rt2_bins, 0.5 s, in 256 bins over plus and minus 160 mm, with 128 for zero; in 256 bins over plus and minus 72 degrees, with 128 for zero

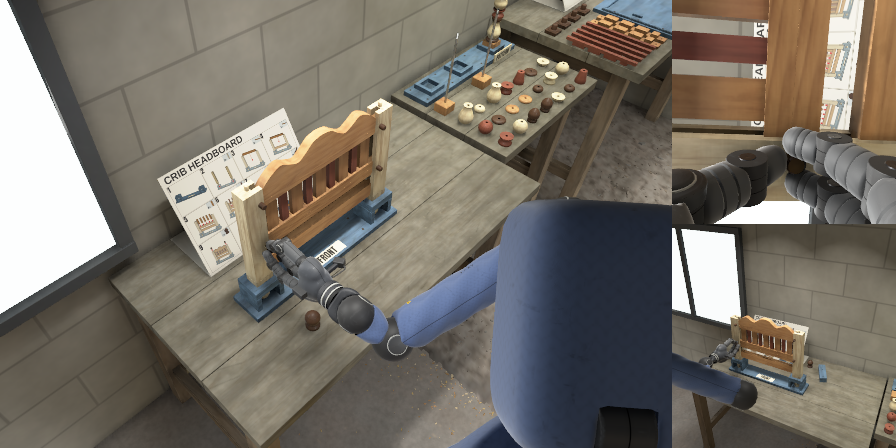R 779 -162 924, 98 15 -9, -9 -1 -100, 0, tips 0 -9 177, 15 8 178, -15 12 178. Base. Camera 46 190 1889, 55 -39 -74, -58 -82 1

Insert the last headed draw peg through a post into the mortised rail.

0 129 129 128 128 128 128 240 128 119 129 128 136 128 128 134 128 128 128 128
